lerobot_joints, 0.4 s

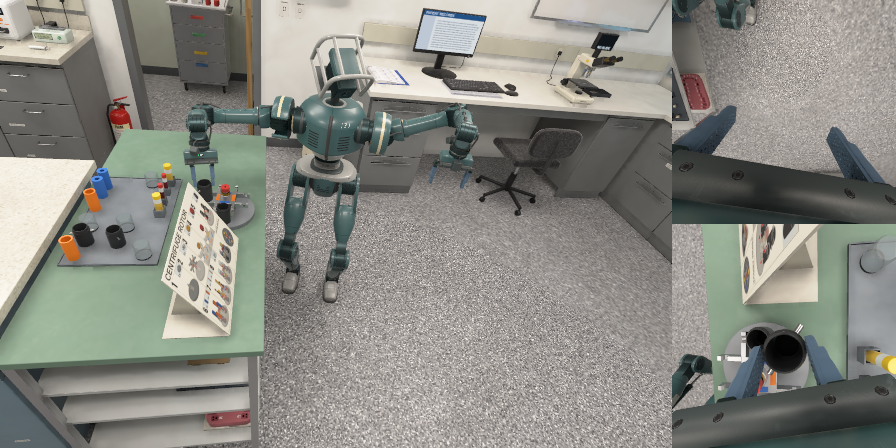R joints 81 77 -60 99 -89 91 -1, 470 -412 201, 31 13 -94, 40 -92 1, 50. L joints 11 115 4 100 117 -101 11, 335 473 284, 0 0 -100, 0 100 0, 110. Torso joints 379. Base. Camera 1546 64 1034, -76 1 -65, -9 99 13
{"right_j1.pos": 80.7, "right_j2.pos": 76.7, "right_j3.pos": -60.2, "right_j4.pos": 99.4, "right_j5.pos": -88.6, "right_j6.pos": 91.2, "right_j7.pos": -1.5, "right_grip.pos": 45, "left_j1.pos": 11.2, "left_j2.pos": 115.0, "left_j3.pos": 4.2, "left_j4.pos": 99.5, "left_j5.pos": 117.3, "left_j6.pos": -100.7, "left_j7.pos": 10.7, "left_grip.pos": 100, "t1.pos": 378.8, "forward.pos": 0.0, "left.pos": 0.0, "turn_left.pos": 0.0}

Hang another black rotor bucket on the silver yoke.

{"right_j1.pos": 81.7, "right_j2.pos": 78.9, "right_j3.pos": -56.7, "right_j4.pos": 111.9, "right_j5.pos": -79.6, "right_j6.pos": 94.2, "right_j7.pos": -5.5, "right_grip.pos": 36, "left_j1.pos": 11.3, "left_j2.pos": 115.0, "left_j3.pos": 4.1, "left_j4.pos": 99.6, "left_j5.pos": 117.3, "left_j6.pos": -100.7, "left_j7.pos": 10.7, "left_grip.pos": 100, "t1.pos": 378.9, "forward.pos": 0.1, "left.pos": 0.0, "turn_left.pos": 0.0}
